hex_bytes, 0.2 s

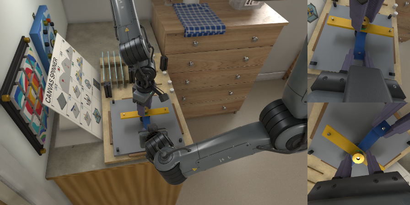R -11 660 554, 0 100 0, -48 0 -87, 40. L 9 684 463, -14 68 72, 98 0 19, 27. Base. Camera 1572, 3 74 67, 100 -4 0

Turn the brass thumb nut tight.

800800800800800800FFB800800800800800800FFF800800800
